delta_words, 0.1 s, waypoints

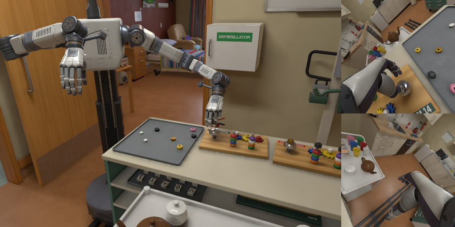R -332 252 874, 0 100 0, 12 0 -99, 96, tips 15 -12 123, 21 106 124, 4 106 125, -13 107 122, -28 104 102. L 192 529 1133, 0 100 0, 41 0 91, 30, tips 15 -24 124, 24 -69 125, 7 -70 126, -10 -41 66, -22 -39 59. Base. Camera 640, -1 39 92, 100 2 0

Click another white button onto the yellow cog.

R right 0 L left 57 down 6 away 1 cw 9 open 1t500500500i500500500m500500500r500500500l500500499 B500500500
